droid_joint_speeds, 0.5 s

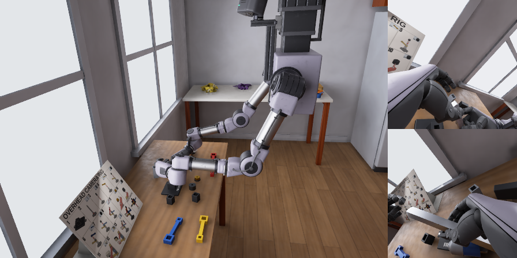R joints 29 -4 47 65 -52 0, 587 -20 102, -12 93 -36, 97 3 -25, 14, tips 15 33 124, 22 61 125, 5 61 125, -12 43 56, -28 40 50. L joints 17 7 76 79 -54 2, 593 106 212, 3 -96 -28, -100 -2 -3, 45, tips 15 -17 125, 23 -77 125, 5 -77 125, -11 -40 66, -27 -38 60. Torso joints 654. Base. Camera 184 1285 897, 20 -90 -38, -98 -20 -5

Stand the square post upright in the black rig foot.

[-0.19, -0.03, 0.56, -0.30, -0.17, 0.30, 1.00, 0.000, 0.000, 0.000, 0.000, 0.000, 0.000, 0.000, 0.000, 0.000, 0.000, 0.000, 0.000, 0.000, 0.000, 0.000, -0.19, 0.27, 0.53, -0.28, -0.20, 0.31, 0.53, 0.000, 0.000, 0.000, 0.000, 0.000, 0.000, 0.000, 0.000, 0.000, 0.000, 0.000, 0.000, 0.000, 0.000, 0.000, 0.000, 0.000, 0.000, 0.000]
